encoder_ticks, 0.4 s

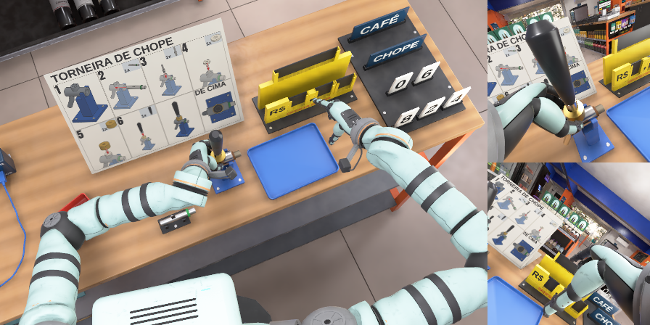R joints 52 89 -53 109 93 -26 25, 528 -294 1081, 26 32 -91, 88 32 36, 61, tips 13 -10 103, 13 89 104, 6 37 63. L joints 58 21 -56 105 54 -110 143, 486 -46 988, 16 -43 -89, -93 -37 1, 27, tips 14 -19 104, 19 -61 105, 3 -58 104. Torso joints 304. Base. Camera 18 -85 2197, 35 -2 -94, -5 -100 0
2642,3061,1440,3291,3112,1756,2334,61,13,-10,103,13,89,104,6,37,63,2706,2286,1408,3248,2658,791,3671,27,14,-19,104,19,-61,105,3,-58,104,304,0,0,2048

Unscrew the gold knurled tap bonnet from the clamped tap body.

2646,3059,1440,3291,3106,1751,2342,61,13,-10,103,14,89,104,6,37,62,2588,1968,1579,3084,2523,321,4025,15,13,-20,104,19,-61,105,4,-58,104,303,0,0,2048
